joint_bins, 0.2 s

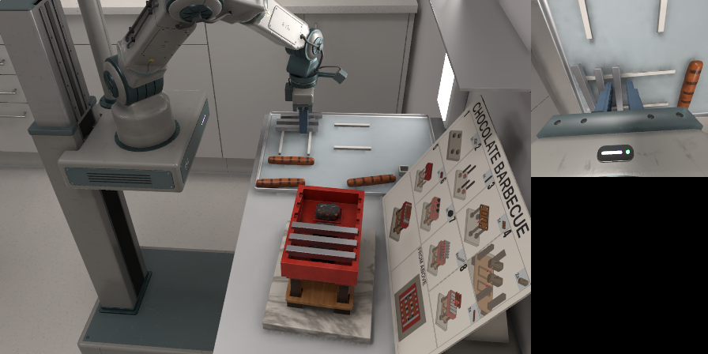R joints -135 -44 -112 125 -56 51 58, 454 56 909, 0 0 -100, 0 -100 0, 23. Torso joints 524. Base. Camera 521 -1031 1637, -12 76 -63, 99 12 -5

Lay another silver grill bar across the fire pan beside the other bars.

127 127 127 128 127 127 129 53 128 128 128 128
